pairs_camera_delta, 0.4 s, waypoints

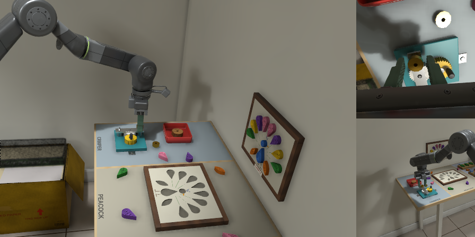R -142 26 1227, -10 87 48, 8 49 -87, 37. Camera 680, 10 -87 -48

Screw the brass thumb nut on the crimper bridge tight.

position x=+0 y=+0 z=+1 rotation rx=-0.2 ry=+1.6 rz=+1.0 grip=-24
